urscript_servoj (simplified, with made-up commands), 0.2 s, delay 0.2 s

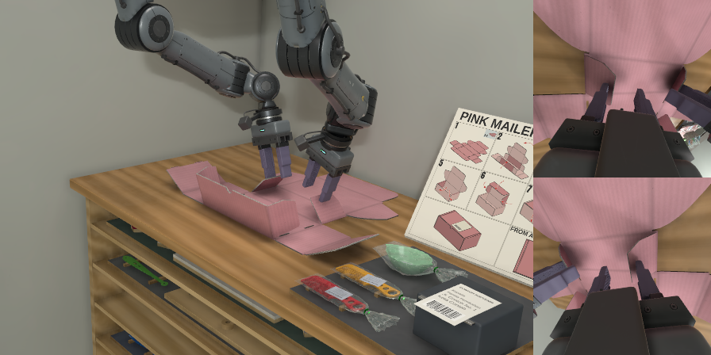R joints 18 -5 -22 47 -34 -53 53, 442 14 62, 0 33 -94, -1 -94 -33, 48. L joints 11 -2 7 58 -40 -66 30, 444 149 62, -1 -32 -95, 0 -95 32, 48. Torso joints 697. Base. Camera -646 -1022 603, 63 70 -33, 75 -66 4
right: servoj([0.3196, -0.0911, -0.3780, 0.8248, -0.5995, -0.9322, 0.9212])
right: rq_move(126)
left: servoj([0.1901, -0.0320, 0.1246, 1.0036, -0.6985, -1.1458, 0.5252])
left: rq_move(125)
set_torso([0.697])
set_base([0.000, 0.000, 0.0000])

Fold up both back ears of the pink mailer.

right: servoj([0.3939, -0.1398, -0.3862, 0.6093, -0.5255, -0.7976, 0.8398])
left: servoj([0.2283, -0.0307, 0.0968, 0.8704, -0.6418, -1.0380, 0.4730])
set_torso([0.698])
